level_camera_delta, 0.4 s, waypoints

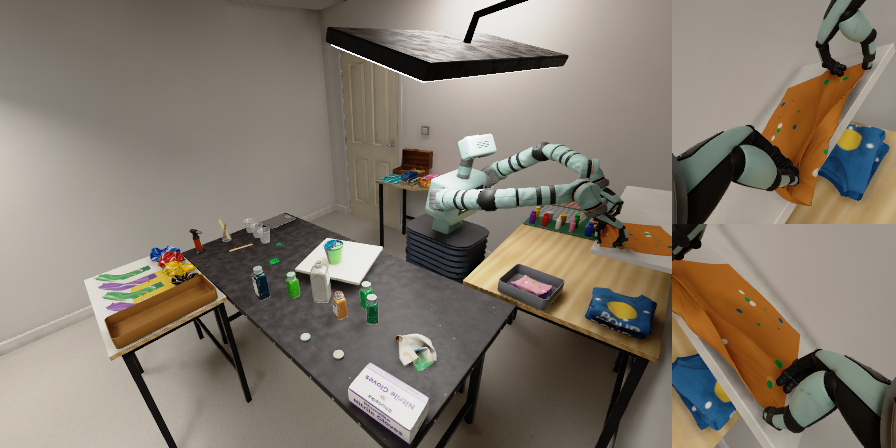R 903 582 942, 2 100 -2, 80 -3 -60, 28, tips 12 19 104, 18 60 105, 3 60 105. L 1021 564 1098, 3 100 -4, -53 5 85, 0, tips 12 -33 105, 17 -37 104, 2 -40 106. Base. Camera 1704, -3 42 91, 100 8 0

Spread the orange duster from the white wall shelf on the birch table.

R502505498501500500481t500504500i500495500m500495500 L500500499500501500500t504475489i499511495m503509495
